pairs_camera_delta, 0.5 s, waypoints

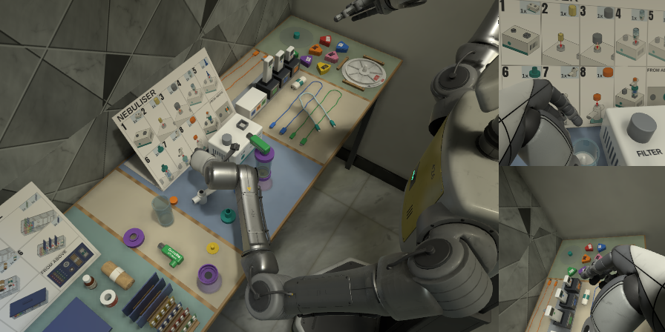R 269 -434 1081, -76 18 63, 51 -44 74, 104, tips 9 -10 133, 25 112 135, 7 113 135, -11 113 131. L -116 -23 1255, 26 3 97, 89 37 -25, 42, tips 12 -11 133, 16 -91 135, 6 -47 80, -11 -43 71. Base. Camera 1915, 2 -59 -81

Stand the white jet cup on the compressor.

R: position x=+0 y=+0 z=+0 | L: position x=+0 y=+16 z=+22 rotation rx=+0.1 ry=+0.0 rz=+0.0 grip=-9 thumb thumb_x=+0 thumb_y=-4 thumb_z=+1 index index_x=+0 index_y=+10 index_z=+0 middle middle_x=+0 middle_y=+0 middle_z=+0 ring ring_x=+0 ring_y=+0 ring_z=-1 | base forward=+1 left=+0 turn_left=+0.0
